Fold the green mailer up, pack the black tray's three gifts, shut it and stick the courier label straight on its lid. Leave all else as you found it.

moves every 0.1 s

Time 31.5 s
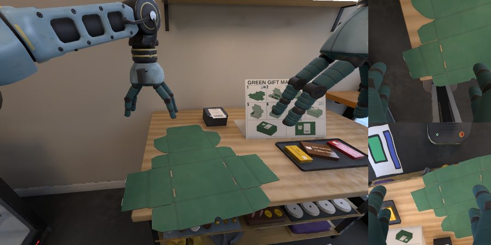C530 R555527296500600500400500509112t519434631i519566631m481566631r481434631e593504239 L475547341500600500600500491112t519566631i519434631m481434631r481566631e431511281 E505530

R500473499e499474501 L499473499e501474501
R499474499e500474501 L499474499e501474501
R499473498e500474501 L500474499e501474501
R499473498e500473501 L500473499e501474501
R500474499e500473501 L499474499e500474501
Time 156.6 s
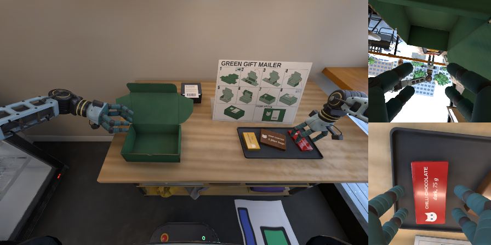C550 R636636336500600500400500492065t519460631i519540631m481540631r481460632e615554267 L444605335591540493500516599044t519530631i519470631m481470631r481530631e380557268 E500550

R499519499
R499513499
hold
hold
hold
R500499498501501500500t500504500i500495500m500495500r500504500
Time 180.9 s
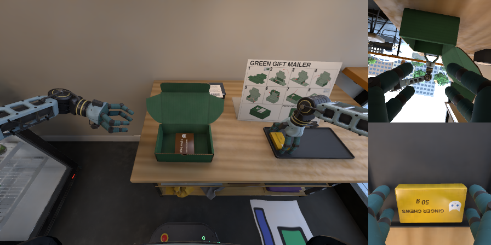C550 R611640336500600500499500400105t519439631i519561631m481561631r481439631e616554266 L444604335591540493500516599044t519530631i519470631m481470631r481530631e380556268 E500550

hold
Rt500505500i500496500m500495500r500504500
R500499499t500505500i500496500m500495500r500504500
Rt500505500i500496500m500495500r500504500
Rt500505500i500496500m500495500r500504500
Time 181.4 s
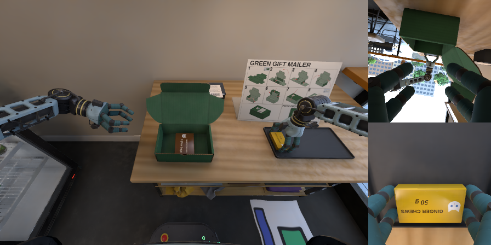C550 R611640336500600500499500400090t519448631i519554632m481553631r481446632e616554265 L444604335591540493500516599044t519530631i519470631m481470631r481530631e380556268 E500550

Rt500505500i500497500m500495500r500504500
Rt499500500i500496500m500501500r500504500
R500488499t500499500i500501500m500501500r500504500
R499468499t500504501i500496501m500493501
R491450497500506500500t500512501i500485501m500483501r500514501
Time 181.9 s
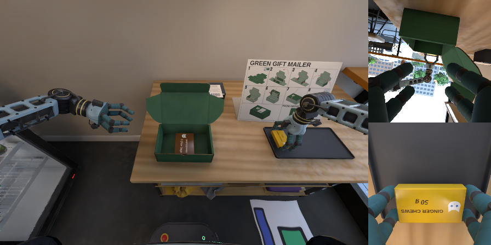C550 R611634335500600500499500400087t519450631i519553632m481552631r481449631e617553264 L444604335591540493500516599044t519530631i519470631m481470631r481530631e380556267 E500550

R476441494500518500500t500518500i500475500m500473500r500524500e505481489
R457446492500527500500t500518500i500474500m500473500r500526500
R440460491500532500500m500473499
R429475491499532501500
R422484491499532501500
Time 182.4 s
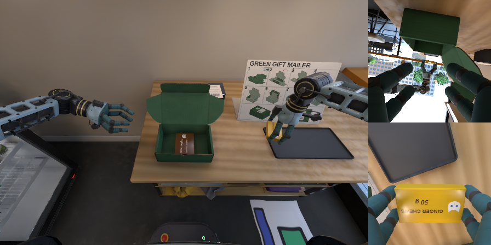C550 R590617333501600501460501408084t519451631i519551632m481551631r481450632e618548262 L444605335591540493500516599044t519530631i519470631m481470631r481530631e380557268 E500550

R420488491499531501500
R419490490499532501500e479489531
R418490490499534501500e473486535
R418491490499536501500
R418492491500537501500
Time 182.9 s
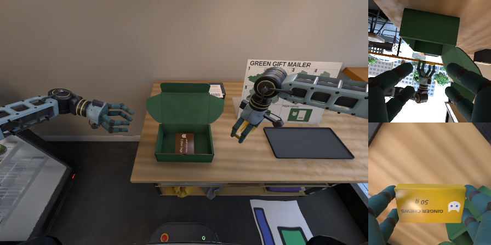C550 R556613330501600500421501438084t519451631i519551632m481551631r481450632e609542275 L444604335591540493500516599044t519530631i519470631m481470631r481530631e380556268 E500550

R419494493500536501500
R418496495500535501500
R418498497500533501500
R417499498500531501500e439495534
R418499498500530502500
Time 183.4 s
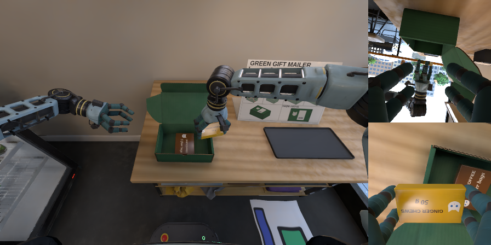C550 R521612329502600500401502483084t519451631i519551632m481551631r481450632e588540291 L444604335591540493500516599044t519530631i519470631m481470631r481530631e380557267 E500550

R424507498500525502500
R436520498501516501500
R455531498501508501500
R475535499
R490534499
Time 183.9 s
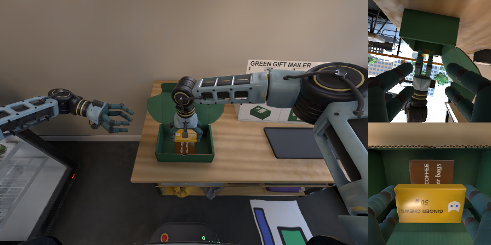C550 R500622330501600500400501502084t519451631i519551632m481551631r481450632e567544299 L444605335591540493500516599044t519530631i519470631m481470631r481530631e381556267 E500550

R498533499
R500530498
R501525498
R500517498
hold
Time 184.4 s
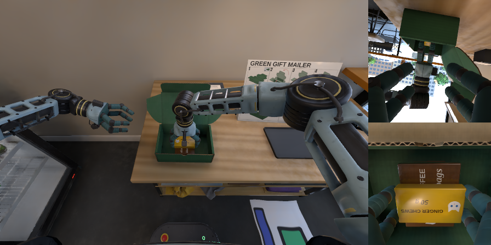C550 R500633329501600500400501502084t519451631i519551632m481551631r481450632e565550299 L444604335591540493500516599044t519530631i519470631m481470631r481530631e381556267 E500550

R501503499
hold
hold
Rt500508500i500487501m500486501r500512501 L505500518t500505500i500495500m500495500r500505500
R501500499t500499500i500499500m500499500r500499500 L509500536500501500500
R501497499t500498500i500502500m500502500r500498500 L512500550
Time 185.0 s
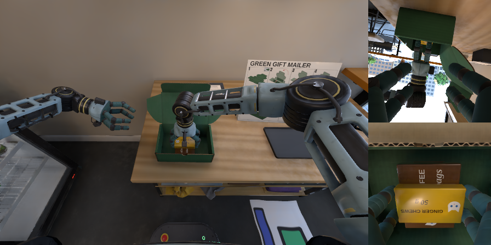C550 R500633330501600500400501502086t519450631i519552632m481551631r481449632e565551300 L445605341591540493501516599050t519534631i519467631m481467631r481533631e384557273 E500550

R501493500t500496500i500504500m500504500r500496500 L513500553
R502484499t500492500i500508500m500508500r500493500 L512500543
R502476499r500493500 L510499532
R503471498i500503500m500504500r500496500 L508499524501500501500
R503470498 L506499522
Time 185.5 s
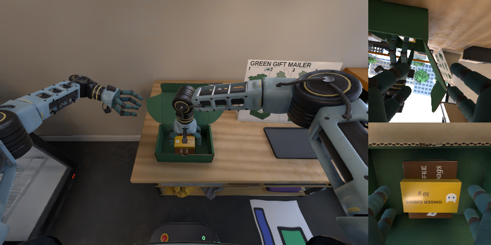C550 R500626329501600500400501502103t519441631i519560631m481559631r481441631e566547299 L449605358591540492502516599053t519535631i519466631m481466631r481535631e401562288 E500550

R505469499 L506499521
R521465500 L506499513e559516524
R540461499500499501500
R553468500505491507500 L504499498
R557480500510483513500
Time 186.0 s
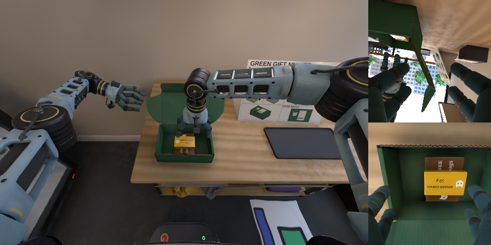C550 R510612329498600502400498499102t519441631i519559631m481559631r481441632e579540295 L450605364591540491502516599054t519535631i519465631m481466631r481535631e420566296 E500550

R557490501514476517500
R556494503516474519500
R555495503516473520500e568517444
R554496504516474520500 Le501501500
R550496507516474520500 Le504501501
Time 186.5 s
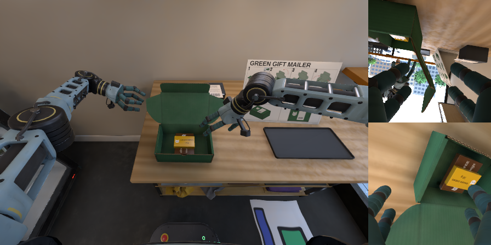C550 R533608331466593517412475460102t519441631i519559631m481559631r481441632e610545274 L450605364591541491502516599054t519535631i519465631m481466631r481535631e417566296 E500550

R546496511517474520500
R538496519517473520500
R531496525518473520500
R524496529518473520500
R521496531518474520500
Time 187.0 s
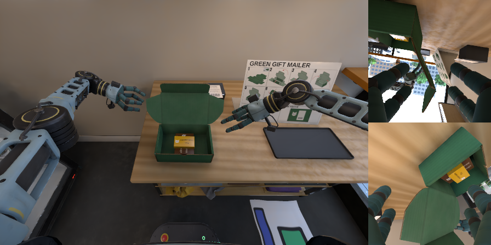C550 R548607340434573517444467424102t519441631i519559631m481559631r481441632e618553262 L450605364591541492502516599054t519535631i519465631m481466631r481535631e419567296 E500550

R518496532517474521500
R515496534517474521500
R507497535516477518500
R498498534514481515500
R491500533511485512500
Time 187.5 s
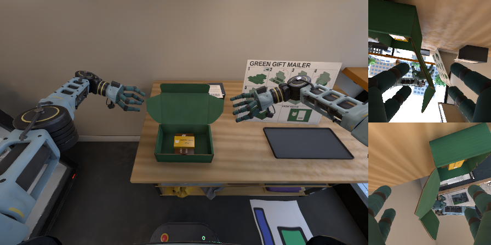C550 R553605354413549503484477404102t519441631i519559631m481559631r481441632e606563277 L450605364591541492502516599054t519535631i519465631m481466631r481535631e419567296 E500550

R489500528509487510500
R490500518506492507500
R493500507503496503500
hold
hold
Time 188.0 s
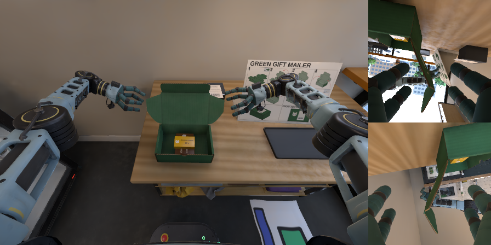C550 R551605362408540496498484401102t519441631i519559631m481559631r481441632e590567289 L450606364591541492502516599054t519535631i519465631m481466631r481535631e420566296 E500550

hold
hold
hold
hold
R499498496
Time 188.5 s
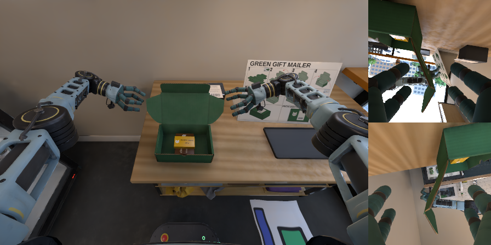C550 R551605362408540496498484401102t519441631i519559631m481559631r481441632e590567290 L450605364591541492502516599054t519535631i519465631m481466631r481535631e420566296 E500550

hold
hold
R499499497
hold
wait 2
R500498496t500511500i500490500m500490500r500509500 L500497495t500501500i500498500m500498500r500501500e483498495
